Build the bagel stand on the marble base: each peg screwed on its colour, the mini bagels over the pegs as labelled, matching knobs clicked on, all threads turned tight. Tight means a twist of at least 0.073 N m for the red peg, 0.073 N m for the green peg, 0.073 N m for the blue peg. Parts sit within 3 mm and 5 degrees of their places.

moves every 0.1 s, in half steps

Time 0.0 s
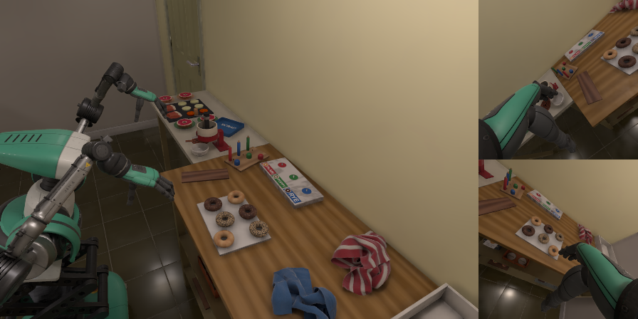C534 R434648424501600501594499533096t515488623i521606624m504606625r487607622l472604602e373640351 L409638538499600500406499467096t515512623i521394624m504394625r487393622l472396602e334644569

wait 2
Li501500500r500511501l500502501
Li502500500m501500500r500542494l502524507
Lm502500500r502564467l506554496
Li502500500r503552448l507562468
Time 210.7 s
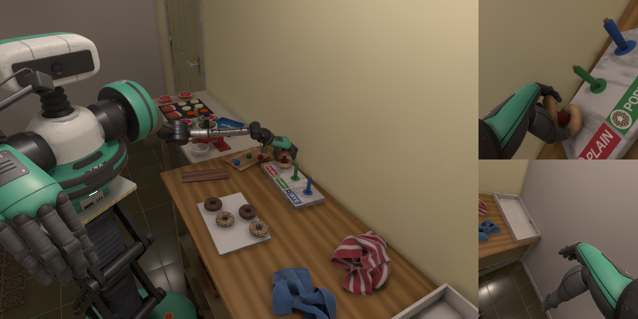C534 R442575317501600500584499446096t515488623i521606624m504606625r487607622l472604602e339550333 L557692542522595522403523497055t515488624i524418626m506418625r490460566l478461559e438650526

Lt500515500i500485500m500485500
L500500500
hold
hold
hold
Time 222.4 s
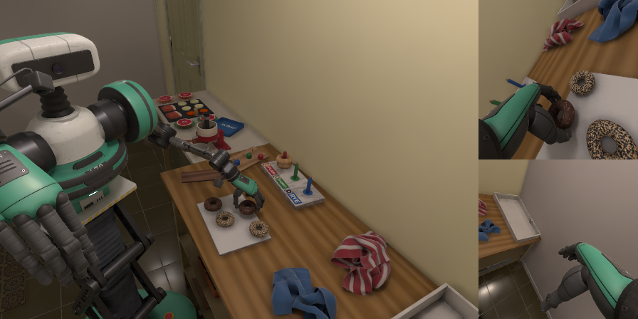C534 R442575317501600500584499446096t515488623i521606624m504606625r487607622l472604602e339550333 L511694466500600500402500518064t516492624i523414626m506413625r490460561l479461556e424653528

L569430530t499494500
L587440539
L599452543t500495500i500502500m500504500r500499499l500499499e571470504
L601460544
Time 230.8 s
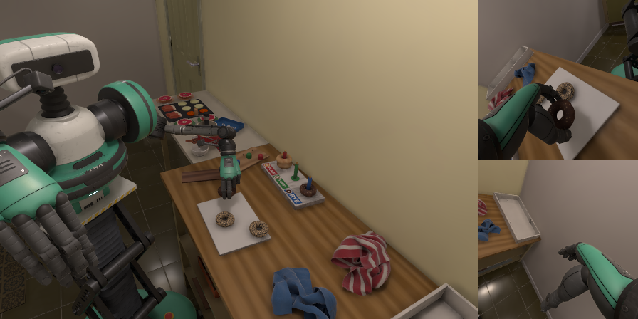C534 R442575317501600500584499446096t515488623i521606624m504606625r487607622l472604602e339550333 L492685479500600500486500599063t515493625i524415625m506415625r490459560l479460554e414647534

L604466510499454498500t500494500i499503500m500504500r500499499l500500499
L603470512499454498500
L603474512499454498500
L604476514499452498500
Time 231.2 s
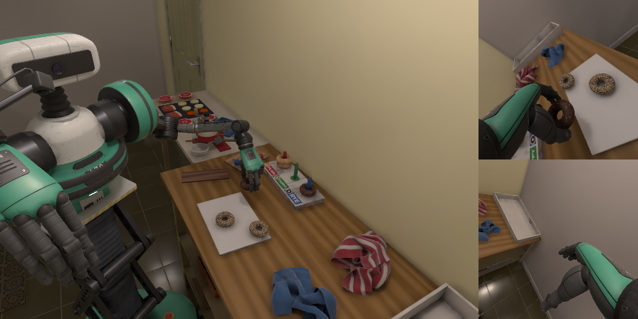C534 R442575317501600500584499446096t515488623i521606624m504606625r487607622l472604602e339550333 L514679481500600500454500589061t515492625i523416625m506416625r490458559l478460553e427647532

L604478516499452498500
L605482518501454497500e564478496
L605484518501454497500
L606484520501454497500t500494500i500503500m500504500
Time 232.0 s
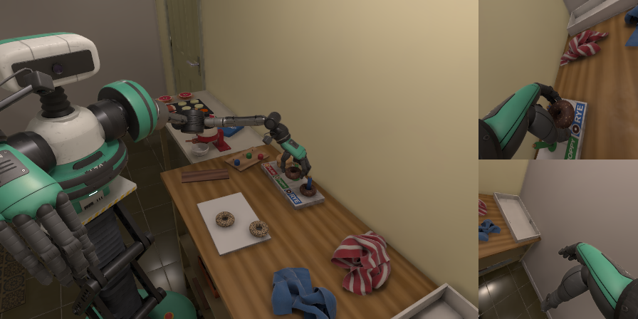C534 R442575317501600500584499446096t515488623i521606624m504606625r487607622l472604602e339550333 L558673489499600500408499540059t515491625i523417625m506417625r490458559l478460553e456637526

L601498525501456497500
L583510521501464497500
L560520516501476497500
L532516508
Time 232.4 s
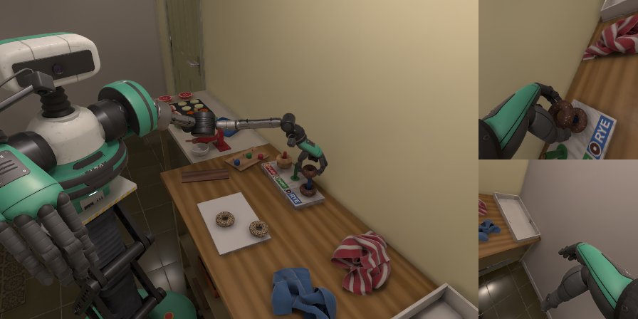C534 R442575317501600500584499446096t515488623i521606624m504606625r487607622l472604602e339550333 L574675493500600499402500518058t515490625i523418625m506418625r490458559l478460553e467635516

Lt500494500i501503500m500504500
L500502500502500499500
hold
hold
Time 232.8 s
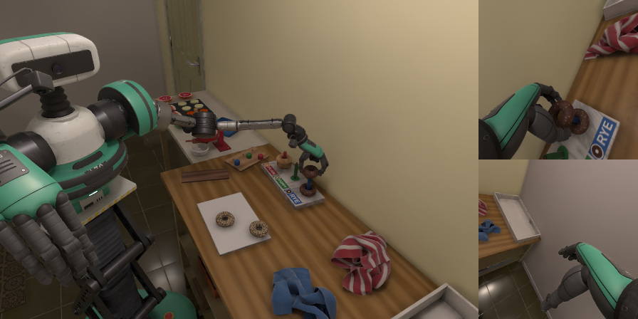C534 R442575317501600500584499446096t515488623i521606624m504606625r487607622l472604602e339550333 L574675493500600500402500518057t515490625i524419625m506418626r490458559l478460553e468635515

L499522498
L499544496
L499562496
L498564501
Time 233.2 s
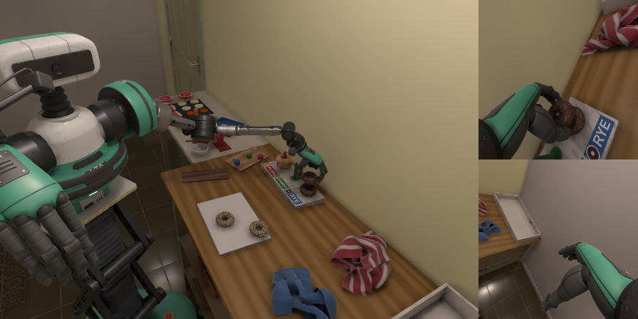C534 R442575317501600500584499446096t515488623i521606624m504606625r487607622l472604602e339550333 L574684493500600500402500518056t515489625i524419625m506418626r490458559l478460553e468637513

L498556501
L498542501i499503500m500504499
L499524498
hold
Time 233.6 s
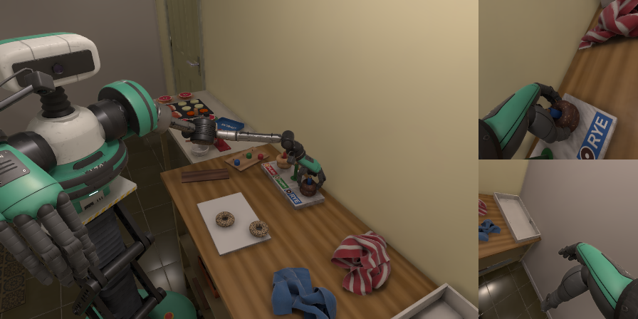C534 R442575317501600500584499446096t515488623i521606624m504606625r487607622l472604602e339550333 L574692492500600500402500518055t515489625i524419625m506419625r490458559l478460553e467640511

hold
L498498501
Lt501497500i500502500m500503500
Lt500499500i500501500m500501500
L498492501t500501500i500499500m500499500
L498476501t500502500m500499500
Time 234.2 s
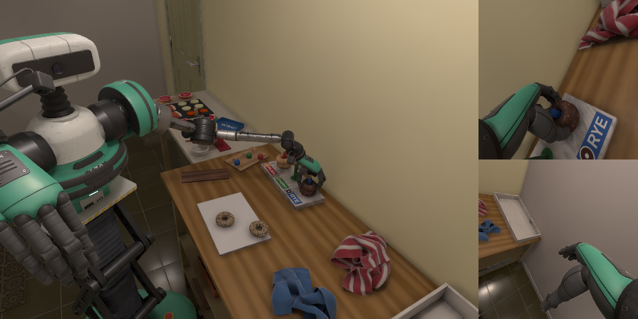C534 R442575317501600500584499446096t515488623i521606624m504606625r487607622l472604602e339550333 L574692492500600500402500518055t515488625i524418626m506418626r490458559l478460553e467640511

L500458500t500503500i500498500m500498500
L496434495t500504500i500497500m500498500
L487422485t500506500i500493500m500493500r500500501l500500501
L460436463t500511500i500489500m500489500r500502503l500501503
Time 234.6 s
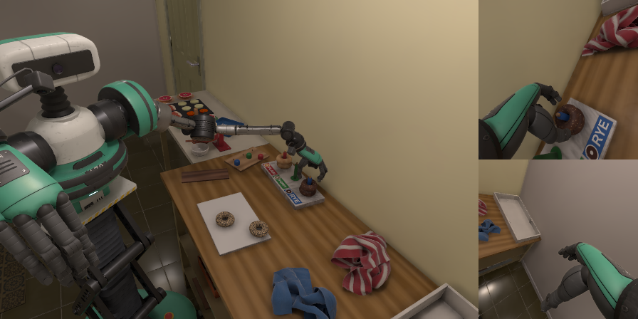C534 R442575317501600500584499446096t515488623i521606624m504606625r487607622l472604602e339550333 L574682492500600500402500518061t515491625i524416626m506416626r490458559l478460553e467637515

L434466440t500512500i500487500m500487500l500501504
L418488426r500502503l501501504
L415498423r500500502
L415504423r500500502
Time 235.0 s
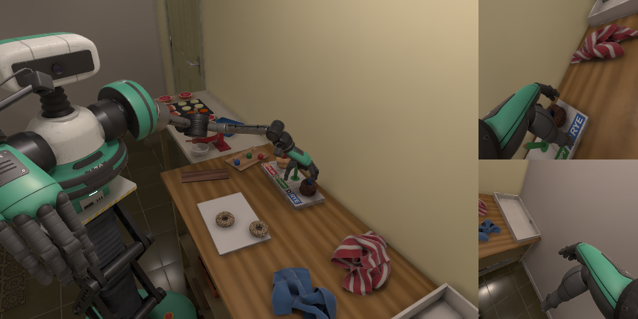C534 R442575317501600500584499446096t515488623i521606624m504606625r487607622l472604602e339550333 L558675478501600501402501518087t514504625i524402626m506402626r490461563l479461558e459639522

L415508423r500500502l500500502
L418510424r500500502
L418514424l500500501
L416518425498502501500r500499501
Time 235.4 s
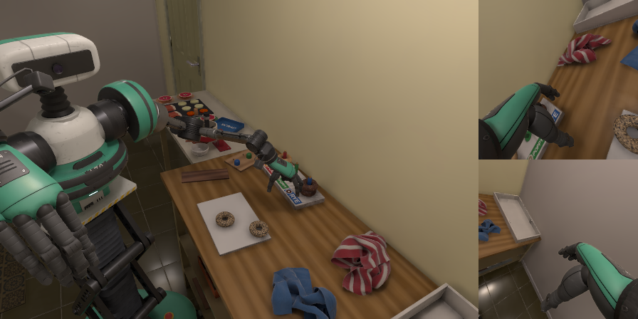C534 R442575317501600500584499446096t515488623i521606624m504606625r487607622l472604602e339550333 L540677462501600501402501517088t514504625i524402626m506402626r490460565l479461560e453644523

L416524425
L422532429e484524489
L428544435499500503500
L446554453
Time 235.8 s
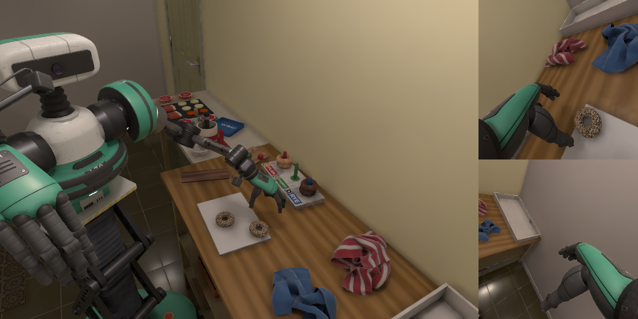C534 R442575317501600500584499446096t515488623i521606624m504606625r487607622l472604602e339550333 L525682449501600500402501518088t514504625i524402626m506402626r490460566l479461560e449650521

L467556471
L485536488
L494514496
L500502500
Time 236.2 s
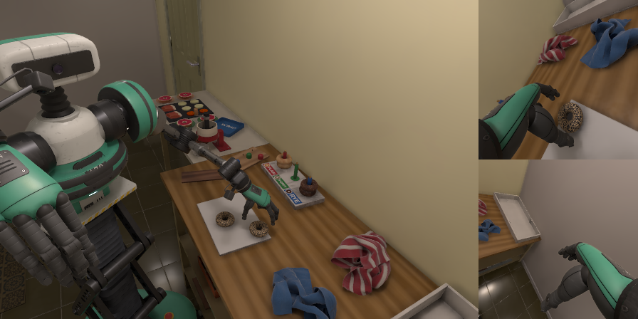C534 R442575317501600500584499446096t515488623i521606624m504606625r487607622l472604602e339550333 L519691444500600500402500518088t514504625i524402626m506402626r490460566l479461560e446653519

hold
hold
hold
L499524498
L498548494t501493501i500503501m500503500r500500499l500500499
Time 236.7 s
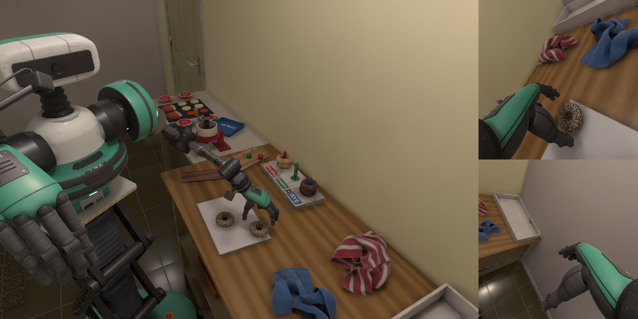C534 R442575317501600500584499446096t515488623i521606624m504606625r487607622l472604602e339550333 L519691444500600500402500518088t514504625i524402626m506402626r490460566l479461560e446653518

L499554496t501499500i500501500m500500499r500500501l501500500
L499542498t501492501i500504501m500504500r500500499l500500499
L498524501t500503499i500499499m500499500r500500501l500500501
Lt500497500i500501500m500503500l500500499
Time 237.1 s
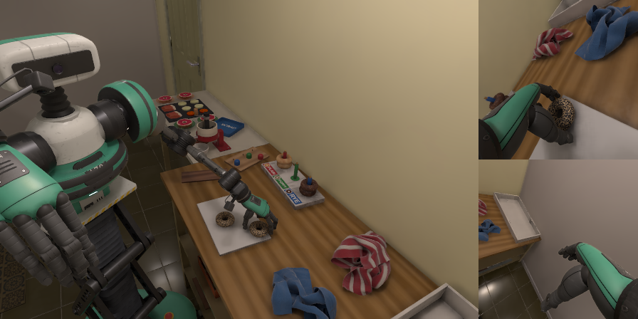C534 R442575317501600500584499446096t515488623i521606624m504606625r487607622l472604602e339550333 L519702443500600500402500518079t515499625i524405626m506405625r490460565l479461559e444656517

Lt500504499i500498499m500498500l500500501
Lm500499500
Lt500500499i500501500m500503500
L502500499t500493500i500507500m500510500
L504500499500498500500t500488500i500512500m500512500
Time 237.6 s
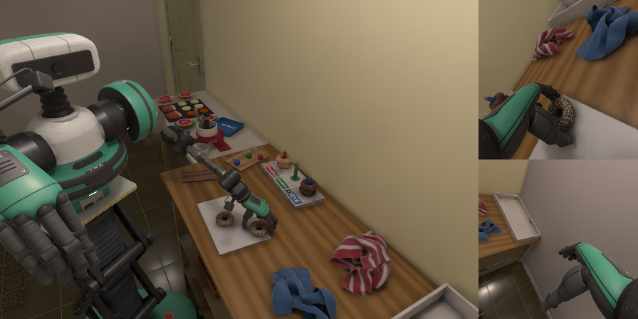C534 R442575317501600500584499446096t515488623i521606624m504606625r487607622l472604602e339550333 L519702443500600500402500518078t515500624i524406626m506408625r490460566l478461560e444656517

Lt500488500i500511500m500512500
Lt500501500i500511500m500500499
Lt500497500i500499500m500502499r500500499l500500499
Lt500494500r500500497l501500497
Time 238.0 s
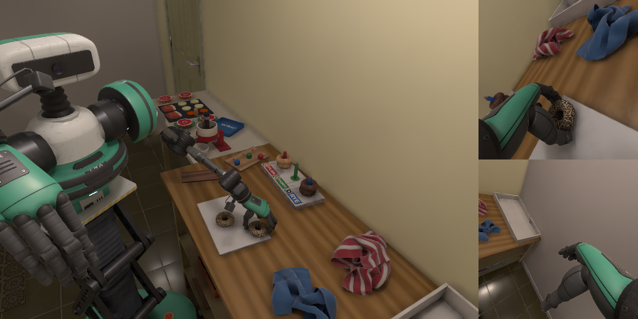C534 R442575317501600500584499446096t515488623i521606624m504606625r487607622l472604602e339550333 L519702443500600500401500517068t515497624i524415626m506413625r490460566l478461560e444656516

Lt500492500m500502500
L500496500t500493500i500502500m500503500r500500497
L500480500500502500500m500505500r500500497l500500497
L501462504m500506500
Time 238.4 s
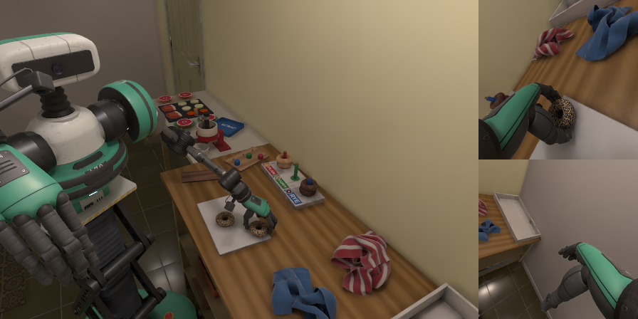C534 R442575317501600500584499446096t515488623i521606624m504606625r487607622l472604602e339550333 L519701443500600500402500517066t516493624i524413625m506413625r491460562l479461557e444655517

L513444519t500494500r499500497
L523434539r499499498l500499499
L537436559
L546446575
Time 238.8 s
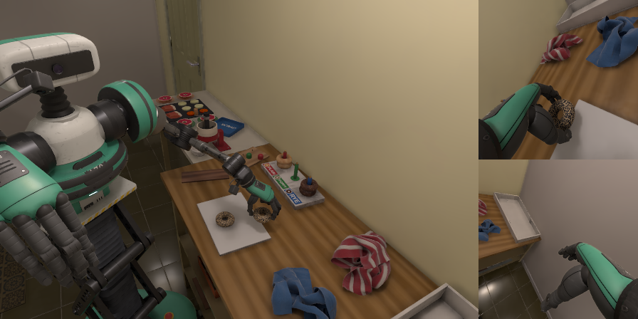C534 R442575317501600500584499446096t515488623i521606624m504606625r487607622l472604602e339550333 L524688450500600500402500518064t516493624i524414626m506414625r490459560l478460554e446650522

L551458584
L552464586t500494500i500503500m500505499r500499499l500499499
L552468588
L553472590502500499500e502466525
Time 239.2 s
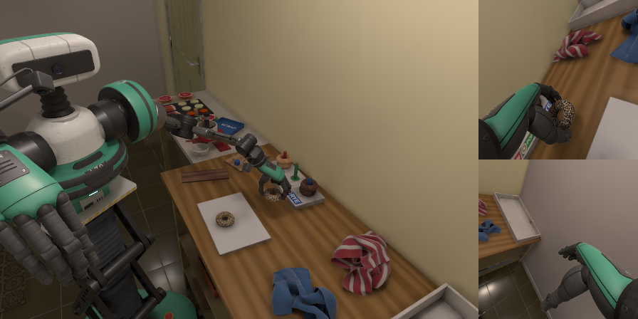C534 R442575317501600500584499446096t515488623i521606624m504606625r487607622l472604602e339550333 L535680468500600499402500518062t516492624i524415626m506415625r490459559l478459554e447643529

L553476590
L555478589
L556480591
L554480592502498499500t499493500m500504500
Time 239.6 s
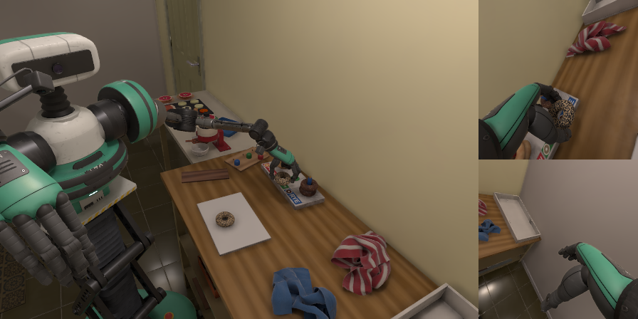C534 R442575317501600500584499446096t515488623i521606624m504606625r487607622l472604602e339550333 L546676487500600500402500518061t516492624i524416626m506416625r490458559l478459553e448637532

L554482592
L553484590
L554488592
L552494588
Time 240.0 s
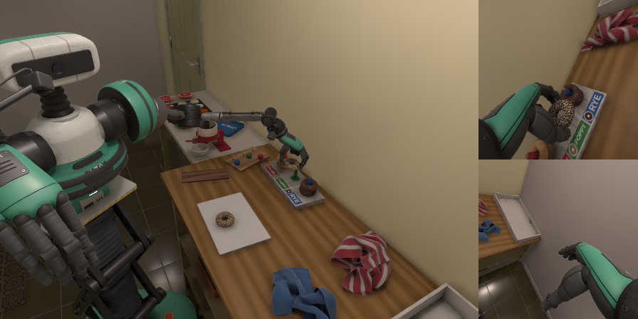C534 R442575317501600500584499446096t515488623i521606624m504606625r487607622l472604602e339550333 L558673506500600500402500518060t515490624i524416626m506416625r490458559l478459553e453632532

L544506574
L533516554
L518514528t501495500i500503500m500505500
L505504509
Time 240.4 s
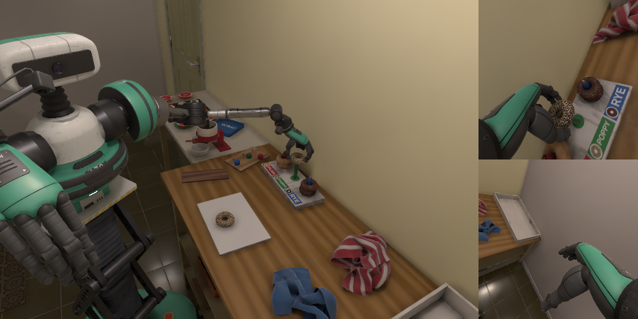C534 R442575317501600500584499446096t515488623i521606624m504606625r487607622l472604602e339550333 L565675518500600500402500518059t515490624i524416626m506416625r490458559l478459553e458630529

hold
hold
hold
L501520502
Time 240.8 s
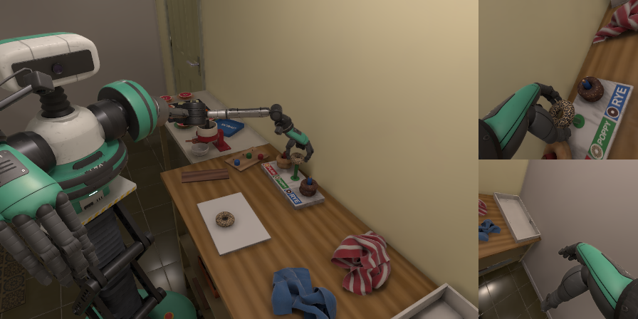C534 R442575317501600500584499446096t515488623i521606624m504606625r487607622l472604602e339550333 L565675518500600500402500518058t516490625i524417626m506418626r490458559l478459553e458630529

L501540502t500494500m500504499
L501558502
L501564502
L498570501
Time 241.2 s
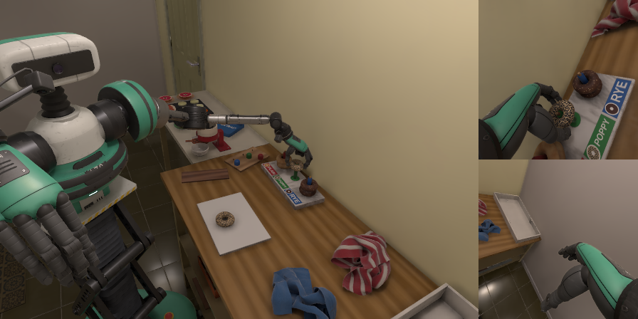C534 R442575317501600500584499446096t515488623i521606624m504606625r487607622l472604602e339550333 L565686518500600500402500518057t516489625i524417626m506418625r490458559l478459553e458634527

L500566500
L498554501
L497540499
L498520501
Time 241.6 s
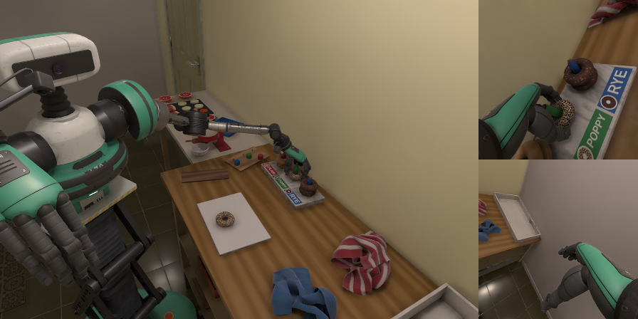C534 R442575317501600500584499446096t515488623i521606624m504606625r487607622l472604602e339550333 L565697518500600500402500518056t515489625i524417626m506418625r490458559l478459553e458638523

hold
L500500500
hold
hold
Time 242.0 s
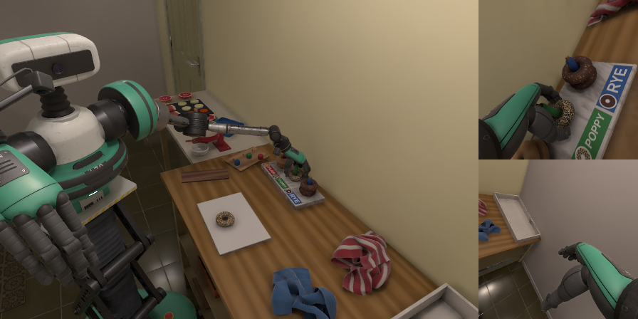C534 R442575317501600500584499446096t515488623i521606624m504606625r487607622l472604602e339550333 L565699518500600500402500518056t515488625i524417626m506418625r490458559l478459553e458639523

L500496500i500502500
L500492500t500499500i500501500m500501500
L500478500t500501500i500499500m500499500
L500458500t500502500i500498500m500498500
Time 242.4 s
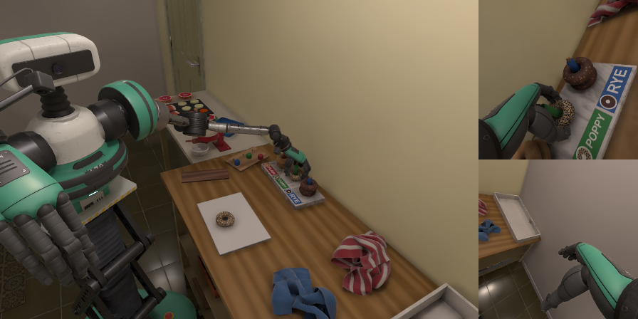C534 R442575317501600500584499446096t515488623i521606624m504606625r487607622l472604602e339550333 L565697518500600500402500518057t515489625i524417626m506418625r490458559l478459553e458638523

L500432500500502500500t500502500i500497500m500498500
L497416497500506500500t500503500i500496500m500496500r500500501l500500501
L484416484500518500500t500509500i500491500m500491500r500502503l500500502
L466428467501532502500t500514500i500487500m500486500r500501505l500500503
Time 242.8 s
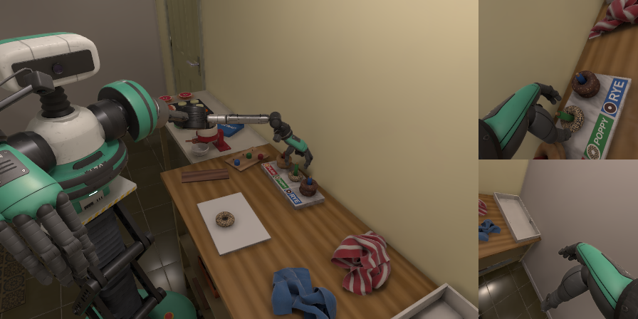C534 R442575317501600500584499446096t515488623i521606624m504606625r487607622l472604602e339550333 L564681517501600500403501524065t515493625i524412626m506413625r490459560l478459554e457633528

L444454447499540503500m500489500r500501505l501502503
L427478434499542503500r500499503l501502503
L418494430498540501500r500500502l501501503
L418498430500540500500r500500502e452522514
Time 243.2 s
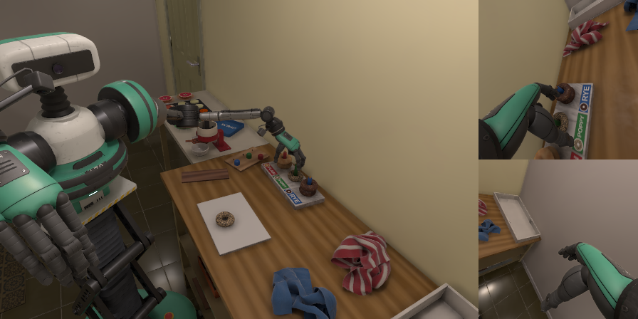C534 R442575317501600500584499446096t515488623i521606624m504606625r487607622l472604602e339550333 L550675504501600500414500550088t515505625i524402626m507402625r490459565l479461558e448635533

L417504428499540503500
L417506428499542503500l500500501
L415508429499542503500
L415508429499540503500
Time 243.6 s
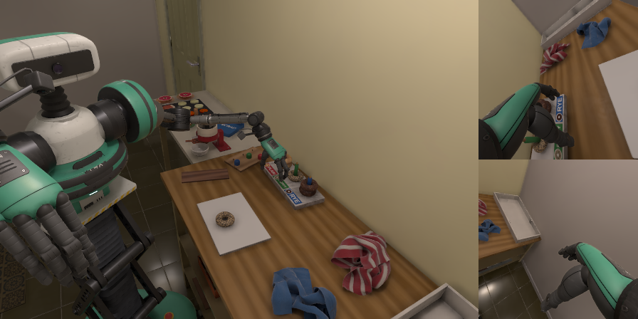C534 R442575317501600500584499446096t515488623i521606624m504606625r487607622l472604602e339550333 L533675490501600501432500573088t515505625i524402626m507402625r490460566l479461560e439639535

L415508429499540503500
L415510429499540503500
L416512431499542503500
L416514431498542501500e478504505
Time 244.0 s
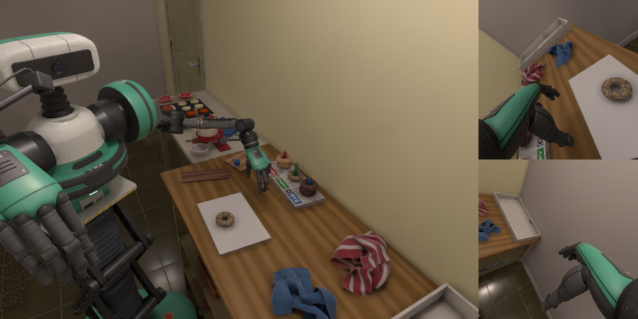C534 R442575317501600500584499446096t515488623i521606624m504606625r487607622l472604602e339550333 L515677476500600501456500590088t515505625i524402626m507402625r490460566l478461560e433642535

L414518432498540501500
L415524434499540503500
L420532436499540503500
L424542443501538502500
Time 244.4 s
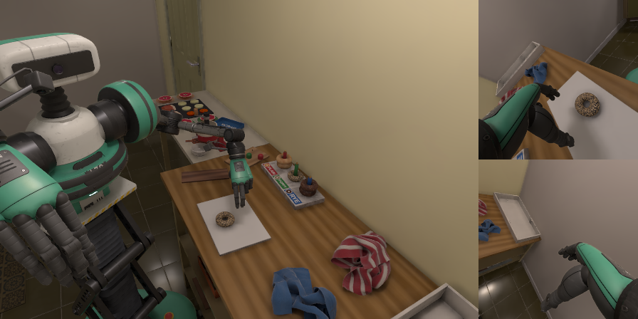C534 R442575317501600500584499446096t515488623i521606624m504606625r487607622l472604602e339550333 L498682462500600500484500599088t515505625i524402626m507402625r490460566l478461560e430642535

L441548456500530500500
L463550472498522501500
L483534487
hold
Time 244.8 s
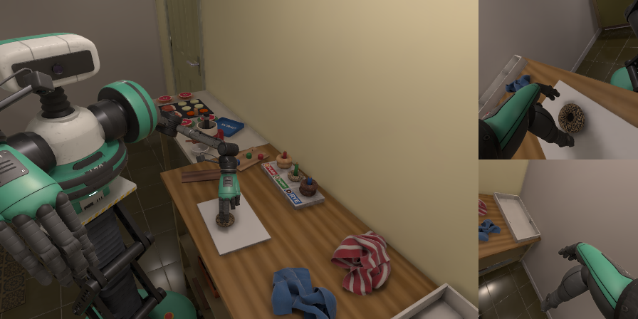C534 R442575317501600500584499446096t515488623i521606624m504606625r487607622l472604602e339550333 L489691455500600500501500600088t515505625i524402626m507402625r490460566l478461560e429644535

L500500500500500500500
hold
L500504500t500499500i500501500m500501500
L497526505t500495501i500502500m500503500r500500499l500500499
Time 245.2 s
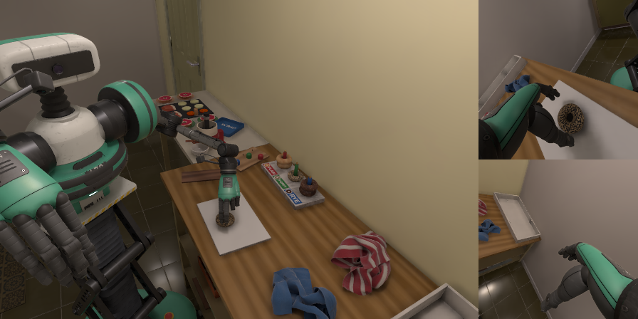C534 R442575317501600500584499446096t515488623i521606624m504606625r487607622l472604602e339550333 L489692455500600500501500600087t515504625i524402626m507402625r490460566l478461560e430644535

L494546508t500499500i500501500m500501500r500500499l501500500
L496552508t500494501i500502500m500503500l500500499
L499542503t500501499i500500499m500499500r500500501l501500500
L500524500
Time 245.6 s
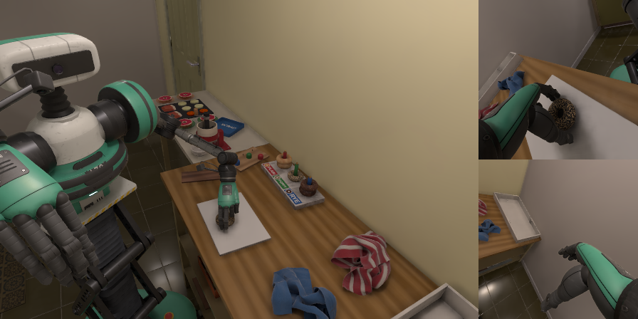C534 R442575317501600500584499446096t515488623i521606624m504606625r487607622l472604602e339550333 L488702456500600500501500600081t515501625i524404625m506404625r490460566l479461559e428646534

Li500499500l500500501
hold
hold
Lt500494500i500508500m500506500
L500500500500498500500t500488500i500512500m500511500
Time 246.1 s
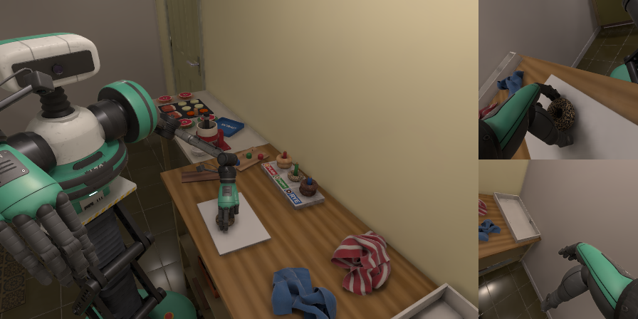C534 R442575317501600500584499446096t515488623i521606624m504606625r487607622l472604602e339550333 L488702456500600500500500600078t515500624i524408626m506406625r490460567l478461560e427646534

Lt500487500i500511500m500512500
Lt500488500i500511500m500512500
Lt500498500i500501500m500499500r500500499l501500499
Lt500495500m500500499r500500497l501500497
Li499499500
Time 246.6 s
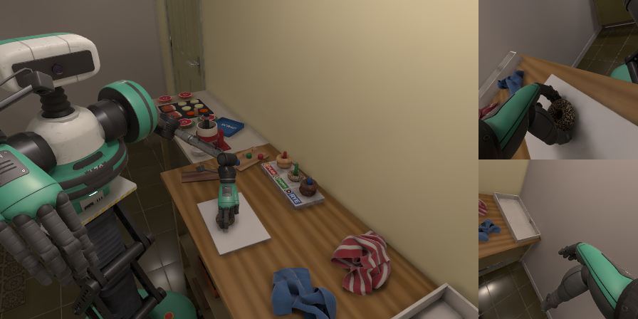C534 R442575317501600500584499446096t515488623i521606624m504606625r487607622l472604602e339550333 L488702456500600500500500600067t515494624i524413625m507412625r490460566l479461559e427646533

L500496500t500493500i499503500m500503500r500500497
L500480500i499505500m500504500r500500497l500500498
L506458504r500500497l500500498
L525440517500484500500r500500497l500500498
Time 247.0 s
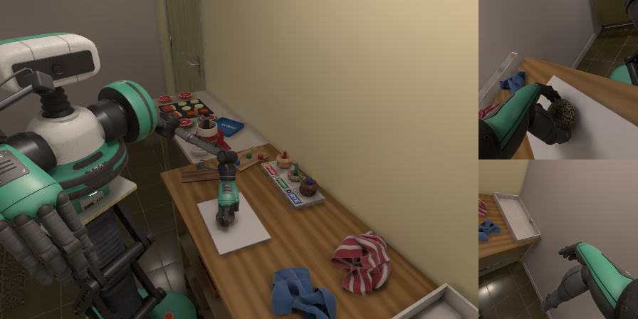C534 R442575317501600500584499446096t515488623i521606624m504606625r487607622l472604602e339550333 L488698457500600500500500600065t515493624i523414625m507413625r490460562l479461556e427645534

L547432533500468500500r500499498l500499498
L567438549500458500500t500494500i500503500
L581448560500456500500
L589458565500454500500r500499499
